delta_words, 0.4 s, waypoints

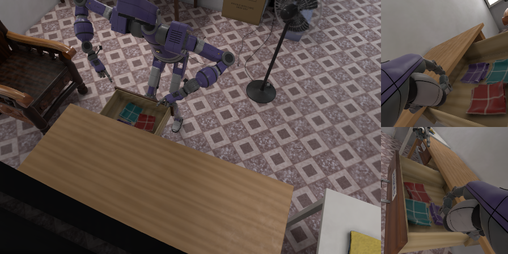R -558 1313 1178, 15 97 -21, 55 -26 -79, 0, tips 33 78 94, 29 110 121, 6 41 64, -10 38 59. L -132 1323 954, -34 93 -14, 86 37 36, 0, tips 32 -73 100, 27 -110 122, 6 -40 64, -10 -37 59. Base. Camera 2184, 1 86 52, 100 -1 0

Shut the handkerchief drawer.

R right 0i500500500m500500500r500500500 L right 0 open 70t482586523i488503502m500497509r500498506 B500500500
